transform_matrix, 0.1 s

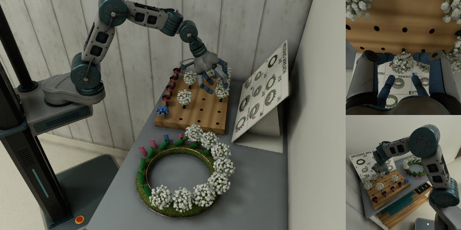R 642 -355 128, 38 -32 -87, 92 15 35, 73, tips 0 -45 158, 46 0 157, 0 46 157, -46 0 157. Base. Camera -19 -1117 796, 38 66 -65, 86 -51 -2
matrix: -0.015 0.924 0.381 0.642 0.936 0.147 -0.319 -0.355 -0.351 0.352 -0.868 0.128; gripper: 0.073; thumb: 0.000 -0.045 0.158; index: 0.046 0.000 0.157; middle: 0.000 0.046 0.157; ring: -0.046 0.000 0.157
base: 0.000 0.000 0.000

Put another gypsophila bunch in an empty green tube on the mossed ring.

matrix: -0.015 0.925 0.380 0.651 0.936 0.147 -0.319 -0.362 -0.351 0.351 -0.868 0.110; gripper: 0.063; thumb: 0.000 -0.039 0.157; index: 0.042 0.000 0.157; middle: 0.000 0.043 0.157; ring: -0.043 0.000 0.158
